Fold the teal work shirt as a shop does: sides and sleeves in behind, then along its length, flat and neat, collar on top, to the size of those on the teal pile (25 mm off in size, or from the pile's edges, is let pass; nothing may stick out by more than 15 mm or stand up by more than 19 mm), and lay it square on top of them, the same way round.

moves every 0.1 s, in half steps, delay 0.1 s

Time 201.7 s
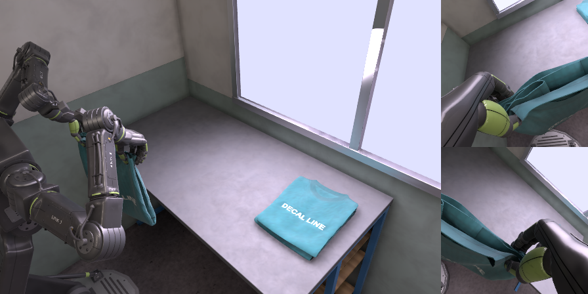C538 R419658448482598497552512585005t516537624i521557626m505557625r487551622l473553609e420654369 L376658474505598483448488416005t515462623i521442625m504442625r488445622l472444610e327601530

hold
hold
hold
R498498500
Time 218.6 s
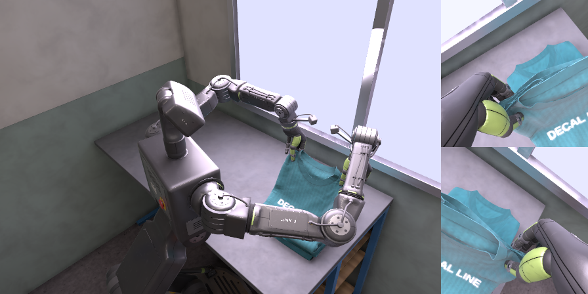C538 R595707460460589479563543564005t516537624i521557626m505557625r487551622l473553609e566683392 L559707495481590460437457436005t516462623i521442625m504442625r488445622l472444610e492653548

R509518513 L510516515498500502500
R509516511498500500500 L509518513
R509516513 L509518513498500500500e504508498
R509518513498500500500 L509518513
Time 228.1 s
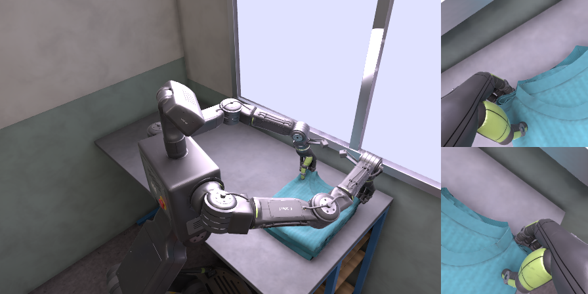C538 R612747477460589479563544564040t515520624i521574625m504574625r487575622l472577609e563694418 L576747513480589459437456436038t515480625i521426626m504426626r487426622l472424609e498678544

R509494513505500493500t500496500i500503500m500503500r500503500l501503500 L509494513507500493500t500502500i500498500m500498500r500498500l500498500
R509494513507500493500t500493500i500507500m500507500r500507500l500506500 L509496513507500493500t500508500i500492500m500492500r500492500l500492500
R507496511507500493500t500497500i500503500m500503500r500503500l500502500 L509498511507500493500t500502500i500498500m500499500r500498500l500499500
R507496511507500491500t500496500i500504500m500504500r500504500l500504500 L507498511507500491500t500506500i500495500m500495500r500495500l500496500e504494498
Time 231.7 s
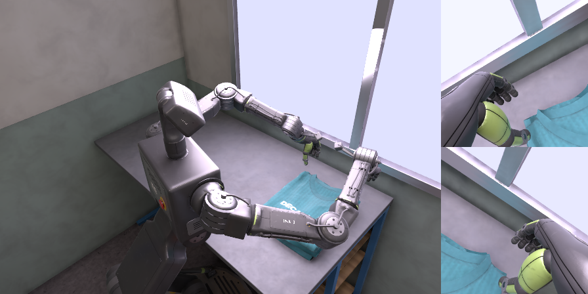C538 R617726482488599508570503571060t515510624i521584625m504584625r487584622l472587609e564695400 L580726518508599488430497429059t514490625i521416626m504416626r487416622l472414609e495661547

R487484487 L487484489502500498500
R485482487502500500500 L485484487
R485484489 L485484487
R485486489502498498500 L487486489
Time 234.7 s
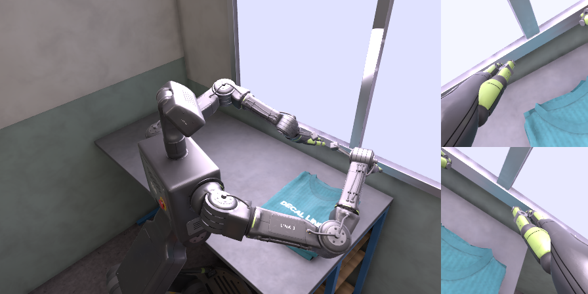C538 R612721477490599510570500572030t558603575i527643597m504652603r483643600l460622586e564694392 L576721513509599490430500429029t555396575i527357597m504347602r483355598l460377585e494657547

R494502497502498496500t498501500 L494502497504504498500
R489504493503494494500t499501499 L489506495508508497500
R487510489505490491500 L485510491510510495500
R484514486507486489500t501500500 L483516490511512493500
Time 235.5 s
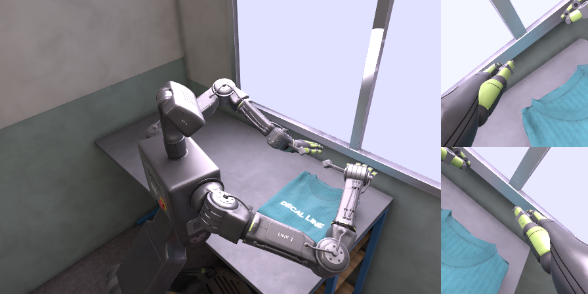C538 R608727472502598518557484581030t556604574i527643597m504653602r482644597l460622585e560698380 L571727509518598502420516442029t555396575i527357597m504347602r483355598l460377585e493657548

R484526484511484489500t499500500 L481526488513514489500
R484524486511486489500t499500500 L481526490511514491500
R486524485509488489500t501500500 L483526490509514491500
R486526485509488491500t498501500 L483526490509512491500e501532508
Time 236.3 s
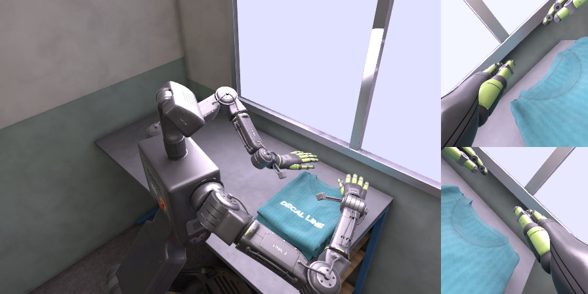C538 R604739466512594533537465586029t556604574i527643596m504653602r482644597l460622585e551704366 L565739504533594512415535461029t555396575i527357597m504347602r483355598l460377585e494667549

R491526491506492495500t501500500 L489526493505508493500
R493526493506494495500t499500500e494508497 L489528495506506495500e498540504
R493526495504496498500t499500500e492510497 L492528497504504496500e495548507
R493528495504496498500 L492528499502504496500
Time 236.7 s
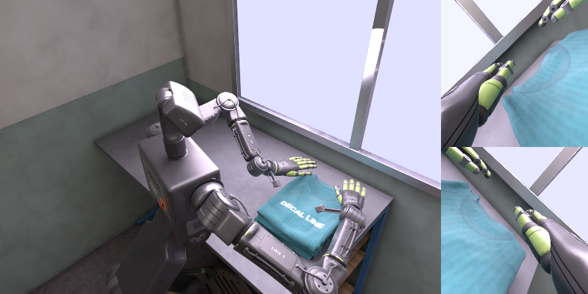C538 R602745465513592538532460586030t556604574i527643596m504653602r482644597l460622585e548706363 L563745503537592514414540467029t555396575i527357597m504347602r483355598l460377585e494674550

R494526497 L494526499502504496500
R494528499 L496528500
R496526500500498498500 L496528500
R498526500 L498528500e496532500
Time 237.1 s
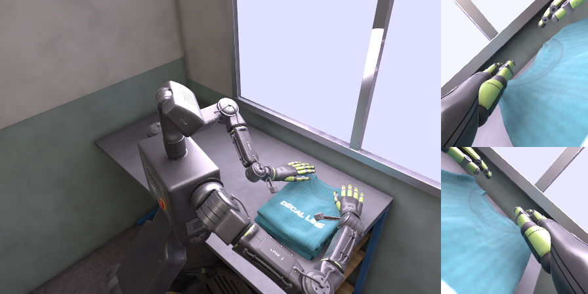C538 R602752464514591540530458586030t555604574i527643596m504653602r482644597l460622585e546709363 L563752502540591514415542469029t555396575i527357597m504347602r483355598l460377585e493681550

R498528500500500500500 L498528500e492542501
R498528500 L496528500
R498526502 L496528500
R496528500 L498528500
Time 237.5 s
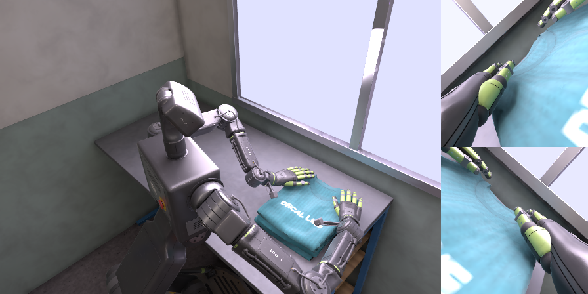C538 R602758464514591540529458586030t555604574i527643596m504653602r482644597l460622585e545712365 L562758502540591514415542469029t555396575i527357597m504347602r483355598l460377585e492688550

R498522500 L498524500
R498516500 L498518502
R496512500 L498512500
R496508500 L498506500e496514500
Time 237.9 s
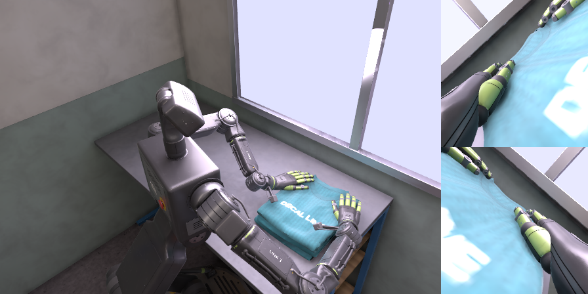C538 R602764464513591540529458586030t555604574i527643596m504653602r482644597l460622585e544716366 L563764502540591514415542469029t555396575i527357597m504347602r483355598l460377585e492693549

hold
Ri500500501
L498498500
hold
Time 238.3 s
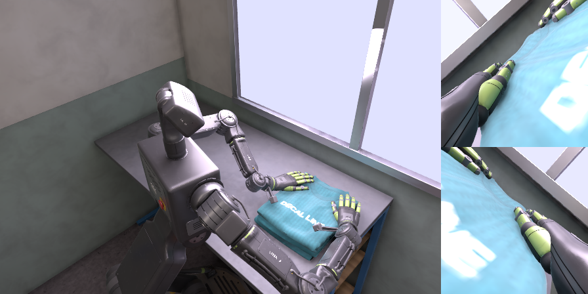C538 R601765464513591540529458586030t555604574i527644596m504653602r482645597l460622585e544717366 L563764502540591514415542469029t555396575i527357597m504347602r482355598l460377585e491694549

hold
hold
R500496502
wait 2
R498498500
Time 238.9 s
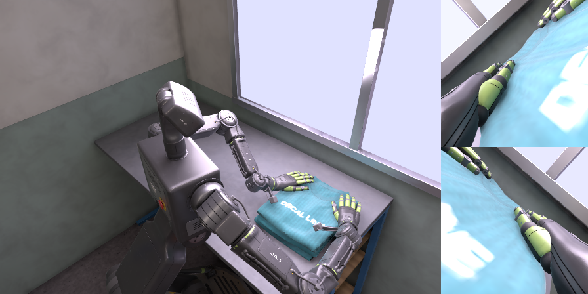C538 R602764464514591540529458586030t555604574i527644597m504653602r482645597l460622585e544717366 L563764502540591514415542469029t555396575i527357597m504347602r482355598l460377585e491694549

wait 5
R498500500 L498502500
R498504500 L498504500
R498506502 L498506500
R496506502 L498506500t501500499
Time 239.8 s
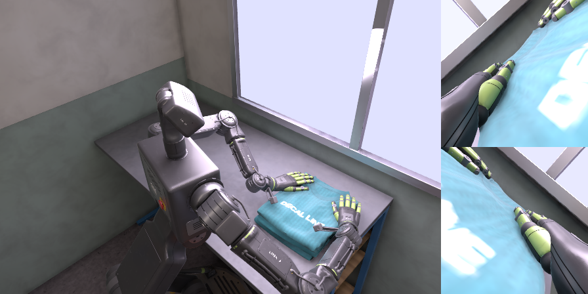C538 R602765464514591540529458586030t555604574i527644597m504653602r482645597l460622585e544717367 L563765502540591514415542469029t555396575i527356597m504347602r482355598l460377585e491695549

hold
R498500500 L496502500
hold
hold
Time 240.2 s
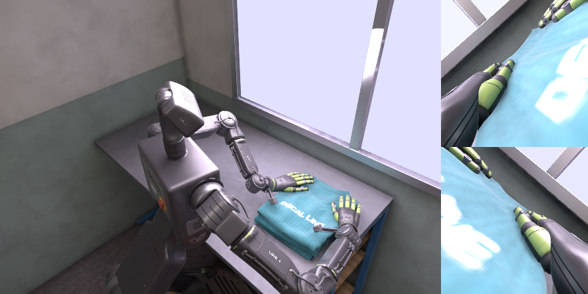C538 R602766464514590540529457586030t555604574i527644597m504653602r482645597l460622585e543718367 L563766502541590514415543469029t555396574i527356596m504346602r482355597l460377585e491696549

Ri500499499
Lt501501501i500501501m500501501
hold
hold
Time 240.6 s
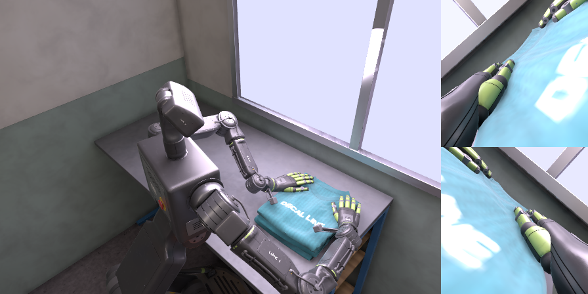C538 R602766464514590540529457586030t555604574i527643596m504653602r482645597l460622585e543718367 L563766502541590514415543469029t555396574i527356596m504346602r482355597l460377585e491696549

Lt502501501m500501501r500501500
Ri500500501
Rt499500500
Rt498501500 Lm500501501
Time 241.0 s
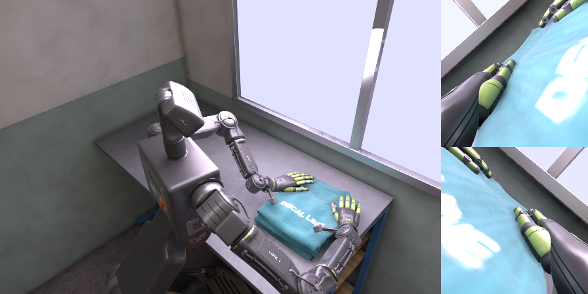C538 R602766464514590540529457586030t555604574i527644596m504653602r482645597l460622585e543718367 L563766502541590514415543469030t556396575i527357597m504346602r482356597l460377585e491696549

Rt498501500r501500501
Rt497501501i500500501
Rt497501501 Lt499500500r500499500
hold
Rt498500500i500499501
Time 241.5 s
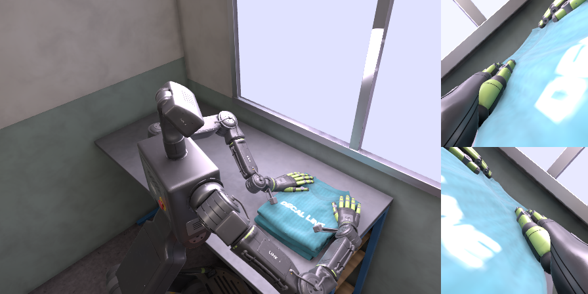C538 R602766464514590540529457586029t553605574i527644596m504653602r483645597l460622585e543718367 L563766502541590514415543469030t556396575i527357597m504346602r482355597l460377585e491696549

Li501501501r500501501
Rt500499500 Lt501500500
Rr499500500
Rt500500501
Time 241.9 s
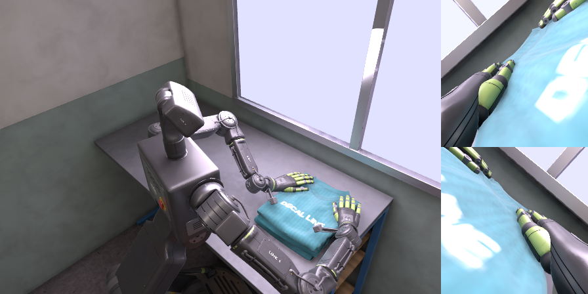C538 R602766464514590540529457586029t551605574i527643597m504653602r483645597l460622585e543718367 L563766502541590514415543469029t555396574i527357597m504346602r482355597l460377585e491696549

Rt500500501 Lm500502501
Rt499501500r500499501 Li500500501
Rt500500499
Lm499501502
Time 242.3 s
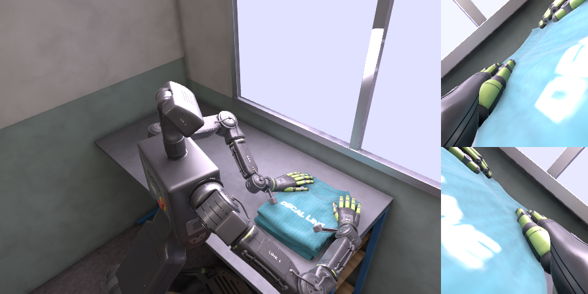C538 R602766464514590540529457586029t551605575i527643597m504653602r482645598l460622585e543718367 L563766502541590514415543469029t556396574i527356596m504347602r482355597l460377585e491696549

Li499500500m499502503
Rt499500500 Li500499499m500501502
Rt498501501 Li500499499
Lt500501501
Rt500500501
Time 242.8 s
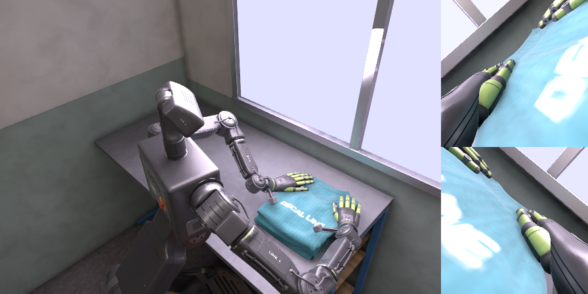C538 R602766464514590540529457586029t551605574i527644597m504653602r482645598l460622585e543718367 L563766502541590514415543469029t556396574i527356596m504347602r482355597l460377585e491696549

Rt501499500
Lm500500501
Rt502499500r500499500 Li500500499
Li500500499
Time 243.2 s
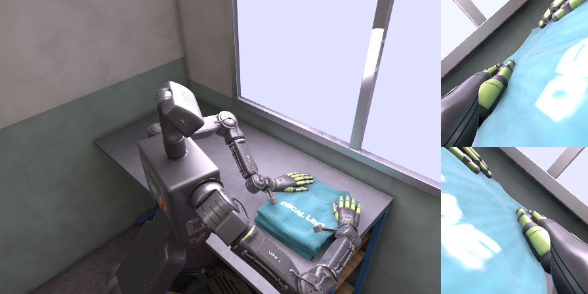C538 R602766464514590540529457586029t551605574i527643597m504653602r482645598l460622585e543718367 L563766502541590514415543469030t555396575i527355596m504347602r482355597l460377585e491696549

Rt501500500 Li500500499
Rr500501500 Li500500498
Rt499500500r500500501 Li500500498m500501500
Rr500500501 Li500499497m500501500
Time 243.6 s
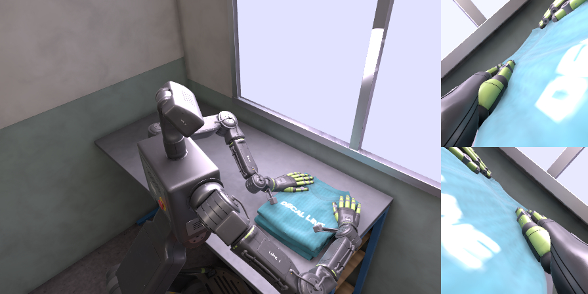C538 R602766464514590540529457586029t552605574i527643597m504653602r482645597l460622585e543718367 L563766502541590514415543469030t555396575i527357598m504346602r482355597l460377585e491696549

Lt501500500i500498495m500500499
Li500497494m500501499
R498492500t499500500r500499500 L498496500i501497493m501501499
R498484500r500500499 L498488500i500500501m501500498
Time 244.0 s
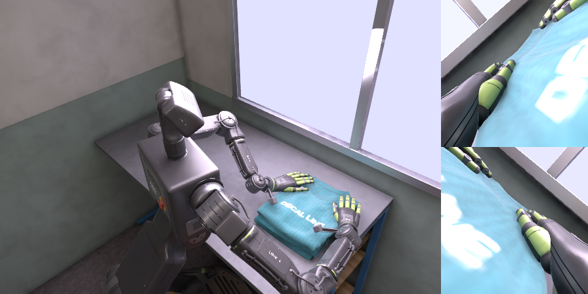C538 R602766464514590540529457586029t551605574i527644597m504653602r482645597l460622585e543718367 L563766502541590514415543469029t556396574i527356595m504348604r482355597l460377585e491696549

R498476502r500500499 L496480502t499500500i500502504m501500497
R498470502t502500500 L496472500i500502504m500496492
R498466500t503500500 L498466500i500502502m500497494e504474504
R498466498t503500500r500500501 L498468500i500501501m500499499e503474506
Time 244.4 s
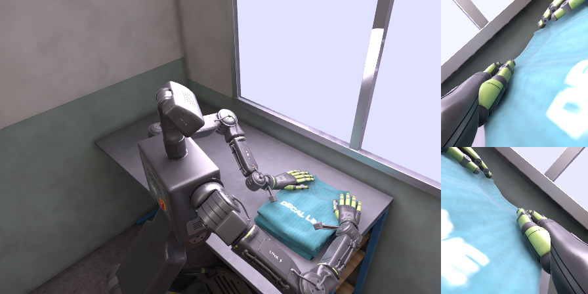C538 R602762464513591540529458586028t550605574i527643597m504653602r482645597l460622585e544715366 L563762502540590514415543469029t555396574i527356596m505348603r482355597l460377585e491693550

R496472498500498500500t504499500 L496474500500502500500m500502503
R493478495500496500500 L490480497500506500500m500502504
R490482483502490500500 L481482492502512500500
R485486473502482500500t501499500 L471486487502516498500m500499500
